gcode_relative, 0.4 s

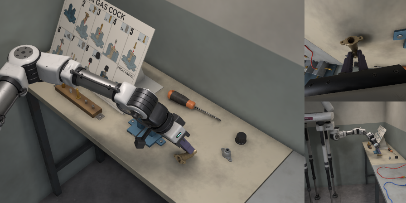R 768 -254 48, 40 -40 -83, 21 92 -34, 14. Base. Camera 106 -751 1025, 52 50 -69, 69 -72 -1

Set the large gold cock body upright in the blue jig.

G91 G1 X-3.4 Y9.3 Z50.8 A18.6 B-11.7 C-23.3 S0.0
